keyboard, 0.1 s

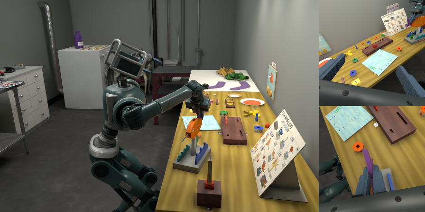R 194 500 1327, 22 82 53, 90 3 -43, 7. L -42 368 1954, 77 27 -57, -63 44 -64, 110. Base. Camera 709, -1 32 95, 100 3 0

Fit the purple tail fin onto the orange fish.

R> f1 x7
